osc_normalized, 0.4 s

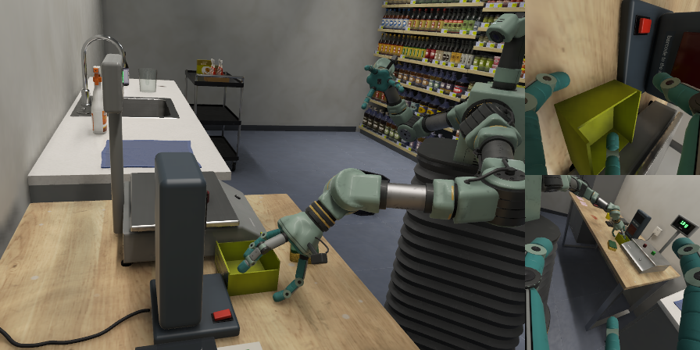R 408 -111 330, -19 96 -19, 98 18 -7, 142, tips 0 -82 147, 71 41 147, -71 41 147. L 378 775 53, 52 48 -71, 6 81 59, 106, tips 0 60 147, 54 -31 147, -52 -30 146. Camera 64 1412 513, 42 -84 -34, -88 -48 8

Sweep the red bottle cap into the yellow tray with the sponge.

[-0.001, 0.000, 0.000, 0.000, 0.000, 0.000, -1.00, 0.000, 0.000, 0.000, 0.000, 0.000, 0.000, 0.000, 0.000, 0.000, 0.000, -0.147, 0.371, -0.002, 0.001, 0.008, -0.48, 0.000, 0.000, 0.000, -0.035, 0.035, 0.008, 0.000, 0.000, 0.000]
